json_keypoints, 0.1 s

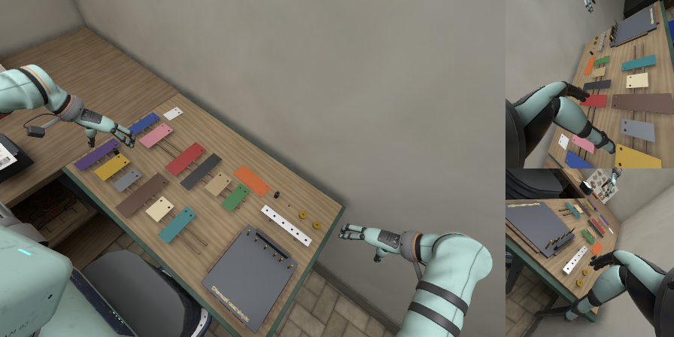R 554 -382 1025, 0 0 -100, 0 100 0, 81, tips 13 -10 103, 18 89 104, 3 90 105. L 342 306 1049, -6 2 -100, -73 69 6, 81, tips 13 10 103, 18 -89 104, 3 -90 105. Base. Camera 240 -190 1599, 47 24 -85, 61 -79 11
{"right": {"points": [553.4, -381.8, 1145.1, 553.8, -432.3, 1025.2, 553.9, -331.7, 1025.0], "thumb": [12.7, -10.5, 103.3], "index": [17.8, 89.1, 104.2], "middle": [3.4, 89.7, 105.3]}, "left": {"points": [349.1, 303.2, 1168.3, 305.6, 340.7, 1051.5, 378.5, 271.7, 1045.6], "thumb": [12.7, 10.4, 103.3], "index": [17.8, -89.0, 104.3], "middle": [3.4, -89.5, 105.2]}, "base": [0.0, 0.0, 0.000]}

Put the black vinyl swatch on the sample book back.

{"right": {"points": [553.6, -381.8, 1145.5, 553.9, -432.2, 1025.5, 554.0, -331.6, 1025.4], "thumb": [12.6, -10.3, 103.3], "index": [17.8, 89.0, 104.3], "middle": [3.4, 89.6, 105.3]}, "left": {"points": [343.6, 264.5, 1143.2, 311.4, 309.3, 1025.3, 366.0, 224.9, 1021.2], "thumb": [12.7, 10.3, 103.3], "middle": [3.5, -89.5, 105.3]}, "base": [0.2, 0.2, 0.000]}
